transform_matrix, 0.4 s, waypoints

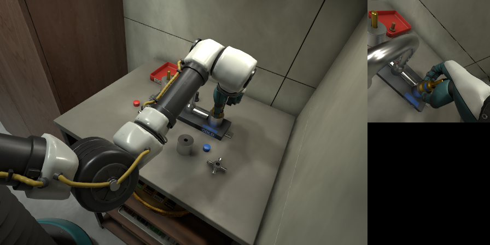R 584 -463 76, -1 0 -100, 99 11 -1, 26, tips 15 27 124, 24 67 125, 6 68 125, -10 40 63, -21 39 57. Base. Camera 73 -540 500, 68 23 -70, 43 -90 11
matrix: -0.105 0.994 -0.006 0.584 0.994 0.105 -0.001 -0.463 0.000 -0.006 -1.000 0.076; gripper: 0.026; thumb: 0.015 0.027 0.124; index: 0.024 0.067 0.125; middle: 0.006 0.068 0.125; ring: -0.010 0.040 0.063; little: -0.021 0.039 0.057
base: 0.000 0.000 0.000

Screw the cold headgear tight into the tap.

matrix: 0.644 0.765 -0.002 0.586 0.765 -0.644 0.004 -0.462 0.002 -0.004 -1.000 0.077; gripper: 0.011; thumb: 0.017 0.051 0.117; index: 0.022 0.053 0.121; middle: 0.005 0.056 0.121; ring: -0.010 0.040 0.058; little: -0.020 0.040 0.053
